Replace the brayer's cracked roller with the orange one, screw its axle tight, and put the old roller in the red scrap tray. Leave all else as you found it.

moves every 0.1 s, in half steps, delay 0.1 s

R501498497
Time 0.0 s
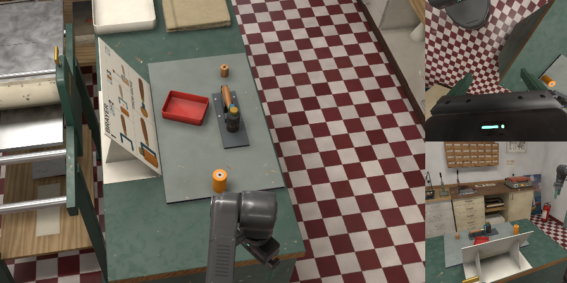C552 R528795390500600500431500573110e504762304

R499494498
R499486498e500486500
R500474496e499470498
R500462496e499460498
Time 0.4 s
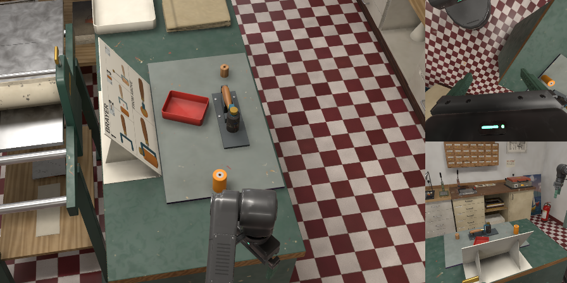C552 R528792390500600500431500573110e504759304

R501452497e501460502
R499446498e500460504
R499452496e501460502
R499458496e500460500
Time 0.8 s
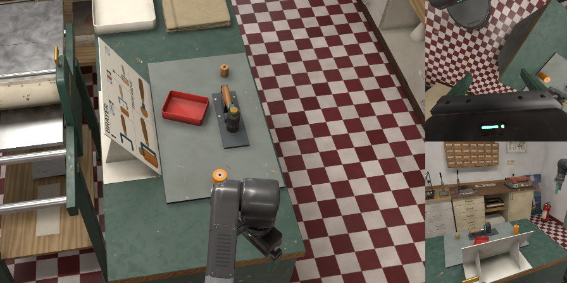C552 R527782390500600500431500573110e504750304

R501458497e500460500
R501458497e500460500
R501458497e500460500
R501460497e500460500
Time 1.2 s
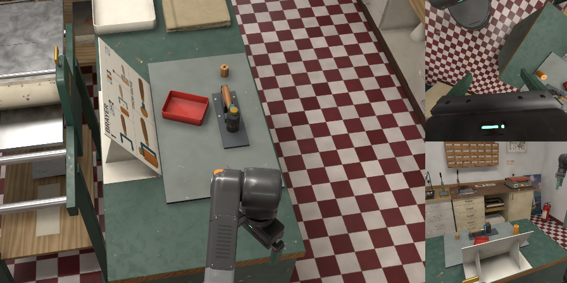C552 R528772390500600500431500573110e504741304

R501460497e499460498
R499460496e499460498
R499460496e499460498
R501458497e500460500
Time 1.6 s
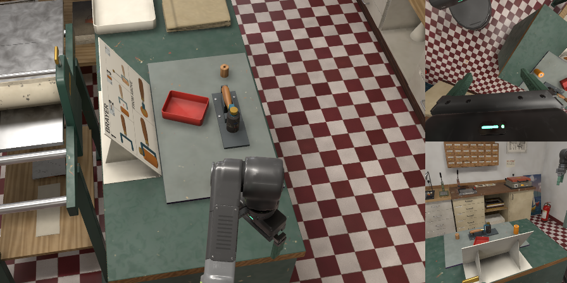C552 R527764390500600500431500573110e504732304

R501458497e500458500
R500466496e500456496
R499478496e500466494
hold
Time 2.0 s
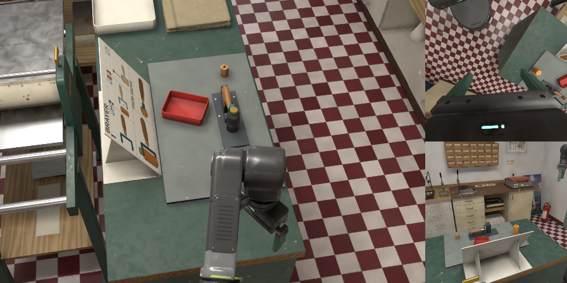C552 R527757390500600500431500573110e504723304

hold
R501498497
hold
hold
hold
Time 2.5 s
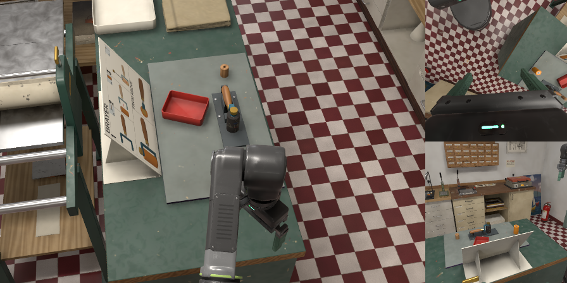C552 R528757390500600500431500573110e504723304

B501498502
B503496504
B505493507
B506490509
B508487512
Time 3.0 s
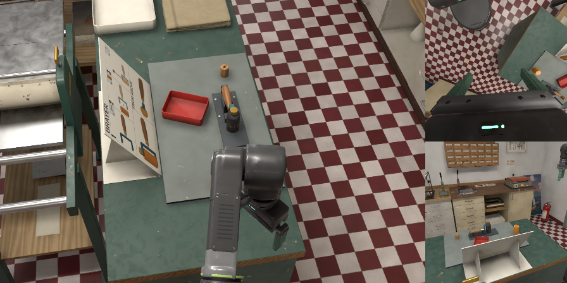C552 R528757390500600500430500572110e507723304

B510485515
B512482518
B514479520
B516477523
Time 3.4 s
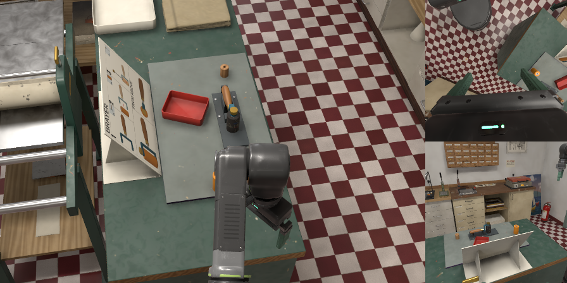C552 R529757391500600500427500568110e513723304

B518475525
B519472527
B521469530
B523467533
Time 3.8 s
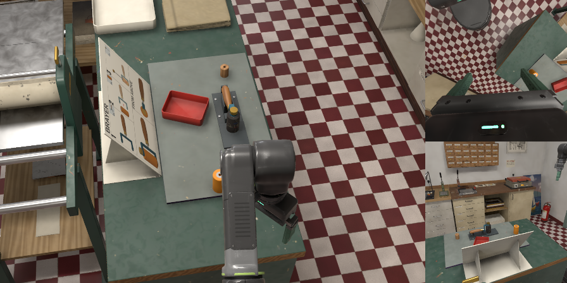C552 R532757393500600500422500562110e524723305

B524465535
B526463537
B528461539
B529458541
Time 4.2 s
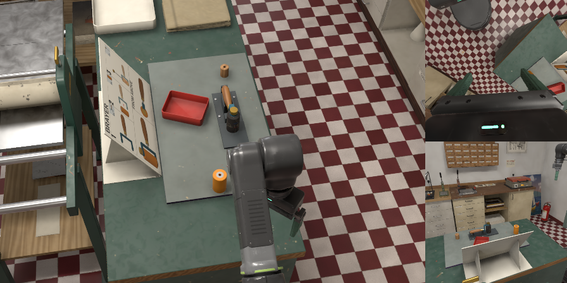C552 R536757397500600500415500553110e537723308

B530456543
B532455545
B534454546
B535452548
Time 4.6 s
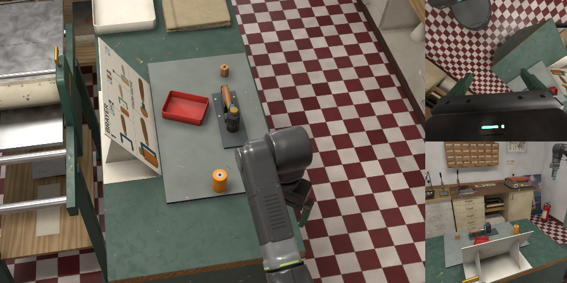C552 R540757401500600500409500541110e554723314

B536450550
B537448552
B538447553
B539446554
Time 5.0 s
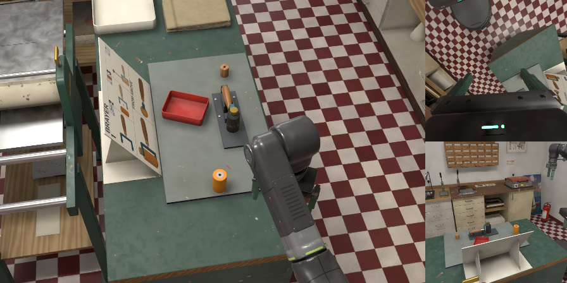C552 R543757407500600500403500526110e571723323

B540445555
B540443556
B541442557
B542442559
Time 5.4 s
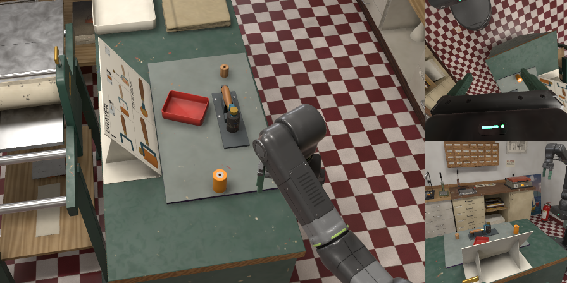C552 R546757414500600500400500509110e588723336

B543442559
B544441559
B544440560
B544440561
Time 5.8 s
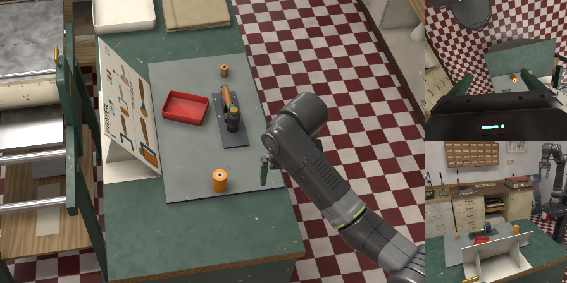C552 R548757422500600500400500491110e603723353

B544440561
B544439561
B544439561
B544440561
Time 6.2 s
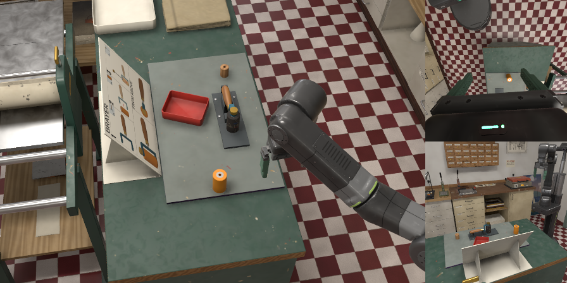C552 R548757430500600500404500472110e615723373

B544440560
B544440560
B544440560
B543441559
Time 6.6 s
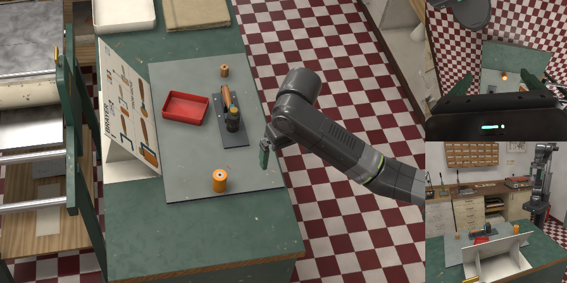C552 R547757439500600500411500455110e623723395

B542442558
B541443558
B541444557
B540445555
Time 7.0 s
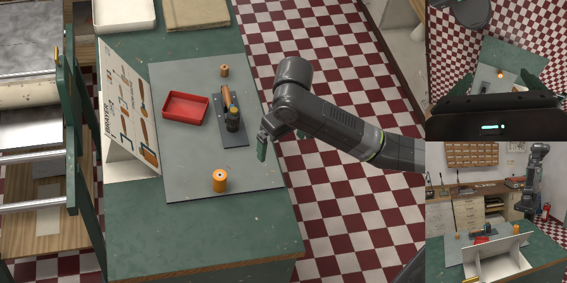C552 R544757446500600500421500439110e627723417

B539445554
B538447553
B538448552
B536450550
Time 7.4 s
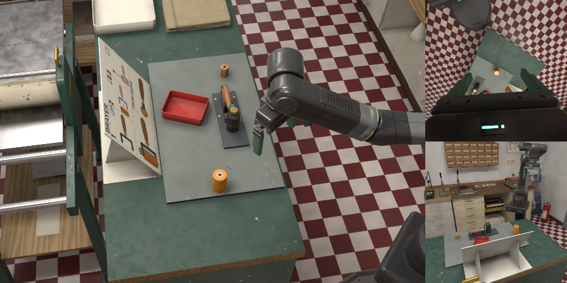C552 R540757452500600500432500427110e627723437

B535451549
B533453547
B532455545
B531457543
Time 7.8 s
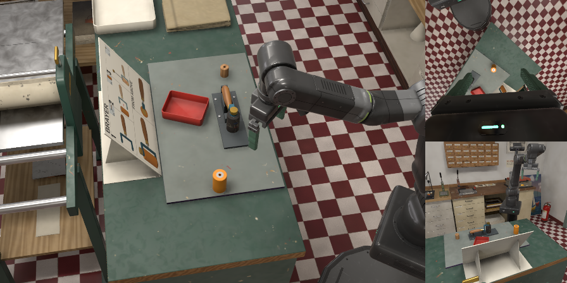C552 R536757457500600500443500418110e624723455

B530458542
B528460539
B526462537
B524465535
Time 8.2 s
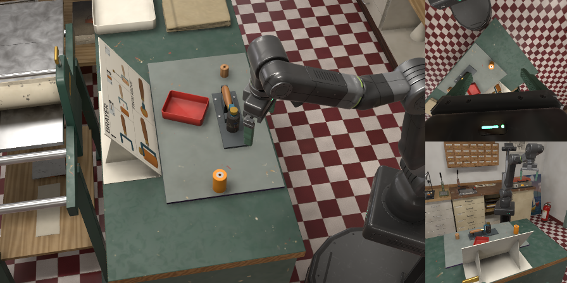C552 R531757461500600500454500411110e620723470

B523467533
B521469530
B520472528
B518474526
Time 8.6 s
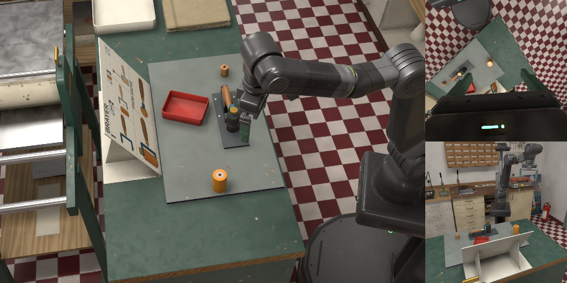C552 R528757464500600500463500407110e615723480

B516476523
B514479520
B512482518
B510485516
